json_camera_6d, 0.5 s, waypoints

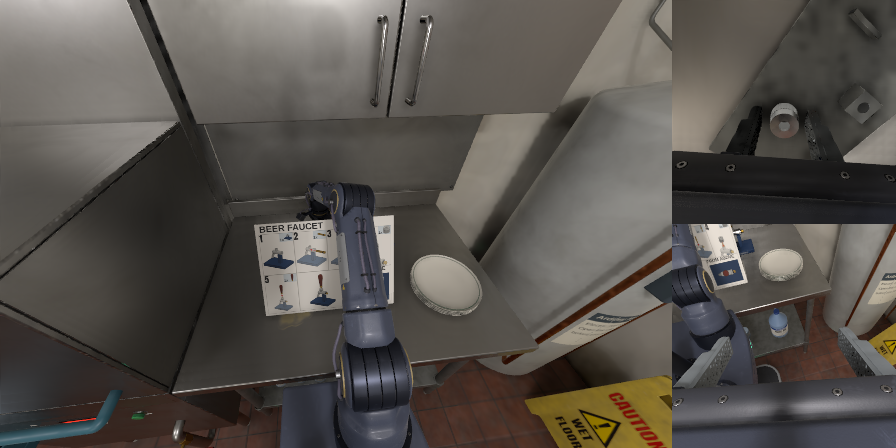R 326 358 23, 8 -14 99, 100 7 -7, 110. L -63 46 966, 0 74 67, -55 -56 62, 44. Base. Head 84 42. Camera 707, 0 -74 -67
{"right": {"position": [0.326, 0.358, 0.023], "rotation": [0.055, -0.989, -0.141, 0.995, 0.066, -0.073], "gripper": 0.110}, "left": {"position": [-0.063, 0.046, 0.966], "rotation": [-0.835, 0.369, -0.408, -0.550, -0.556, 0.623], "gripper": 0.044}, "base": [0.000, 0.000, 0.000], "head": [1.467, 0.732]}

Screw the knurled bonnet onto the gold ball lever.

{"right": {"position": [0.326, 0.359, 0.023], "rotation": [0.055, -0.988, -0.142, 0.995, 0.066, -0.072], "gripper": 0.110}, "left": {"position": [-0.064, 0.046, 0.966], "rotation": [-0.835, 0.369, -0.409, -0.551, -0.556, 0.622], "gripper": 0.000}, "base": [0.000, 0.000, 0.000], "head": [1.466, 0.732]}
